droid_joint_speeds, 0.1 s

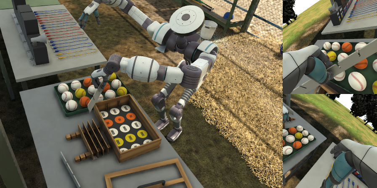R joints 95 104 -25 112 -84 83 -157, 533 -594 343, 1 0 -100, 99 -15 1, 119, tips 21 -14 152, 30 130 154, 6 130 155. L joints 141 16 -96 77 108 -58 -4, 824 -159 160, -8 5 -100, -44 89 8, 0, tips 21 -47 152, 34 -66 154, 9 -67 154. Torso joints 260. Base. Camera 1653 760 1170, -62 -44 -65, -65 75 11

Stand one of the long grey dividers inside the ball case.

[0.00, -0.03, 0.13, -0.04, 0.02, 0.10, -0.01, 0.00, 0.000, 0.000, 0.000, 0.000, 0.000, 0.000, 0.000, 0.000, 0.000, 0.28, 0.27, -0.27, 0.09, -0.04, -0.06, 0.55, 1.00, 0.000, 0.000, 0.000, 0.000, 0.000, 0.000, 0.000, 0.000, 0.000, -0.039, 0.000, 0.000, 0.00]
